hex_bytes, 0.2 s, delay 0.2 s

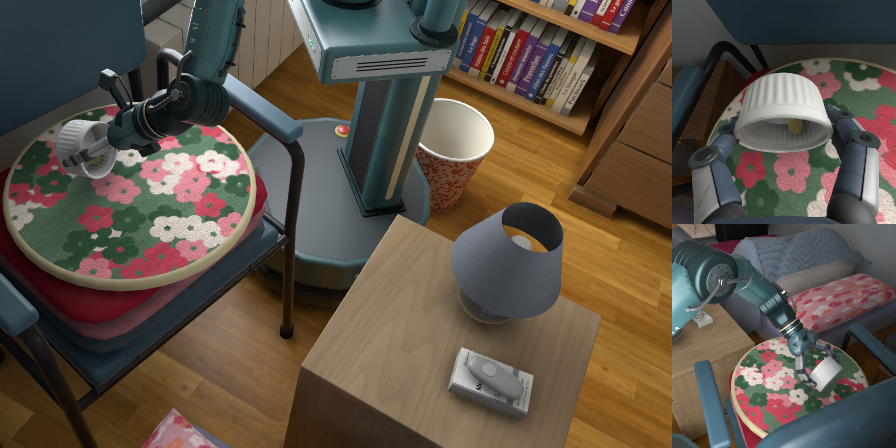R -283 730 687, -76 63 14, 36 23 90, 79, tips 0 -49 123, 10 44 123, -10 46 123. Camera 1468, 11 78 61, 99 -14 0

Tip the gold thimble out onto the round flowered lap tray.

7C28108298739136FE64F800800800800800800800800800
